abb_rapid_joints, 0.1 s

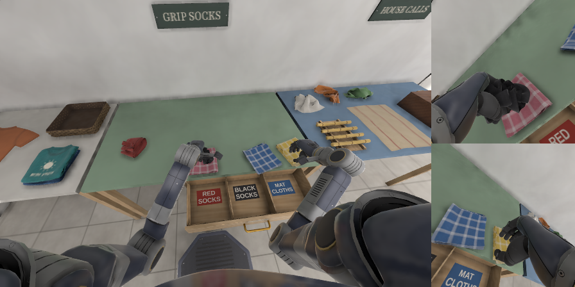R joints 44 10 3 108 30 -82 -38, 428 -414 932, 17 -1 -98, 98 -5 17, 31, tips 15 23 124, 21 70 126, 4 70 125, -13 70 122, -27 72 109. L joints -17 16 -14 97 -12 -74 22, 497 17 897, 7 -1 -100, -98 16 -7, 19, tips 16 -28 125, 21 -63 125, 4 -61 125, -12 -56 122, -28 -58 110. Torso joints 637. Base. Camera 107 -10 1491, 61 -7 -79, -12 -99 0
T_ROB_R: MoveAbsJ [43.9,10.2,3.2,107.9,30.4,-81.7,-38.5], vmax, fine, tool0;
T_ROB_R: g_MoveTo 31.4;
T_ROB_R: Set_thumb [15.5,23.4,124.1];
T_ROB_R: Set_index [20.7,69.5,125.6];
T_ROB_R: Set_middle [3.9,70.1,125.5];
T_ROB_R: Set_ring [-12.6,70.2,121.6];
T_ROB_R: Set_little [-27.4,72.4,109.3];
T_ROB_L: MoveAbsJ [-17.1,15.8,-13.9,97.0,-11.8,-73.9,22.0], vmax, fine, tool0;
T_ROB_L: g_MoveTo 19.2;
T_ROB_L: Set_thumb [15.6,-27.8,124.9];
T_ROB_L: Set_index [20.7,-62.7,125.4];
T_ROB_L: Set_middle [4.3,-61.4,125.5];
T_ROB_L: Set_ring [-12.3,-56.4,121.8];
T_ROB_L: Set_little [-27.8,-57.6,109.5];
Set_torso [637.0];
Set_base [0.0,0.0,0.0];

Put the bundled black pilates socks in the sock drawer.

T_ROB_R: g_MoveTo 31.5;
T_ROB_R: Set_thumb [15.5,23.5,124.1];
T_ROB_R: Set_middle [3.9,69.6,125.5];
T_ROB_R: Set_ring [-12.5,69.9,121.6];
T_ROB_R: Set_little [-27.5,72.5,109.4];
T_ROB_L: MoveAbsJ [-21.6,15.0,-16.5,97.8,-14.8,-75.3,27.9], vmax, fine, tool0;
T_ROB_L: g_MoveTo 4.5;
T_ROB_L: Set_thumb [14.8,-31.4,124.2];
T_ROB_L: Set_index [20.7,-61.8,125.3];
T_ROB_L: Set_middle [4.3,-60.5,125.2];
T_ROB_L: Set_ring [-12.5,-55.8,121.7];
T_ROB_L: Set_little [-27.5,-58.2,109.5];
Set_base [0.1,0.0,0.0];
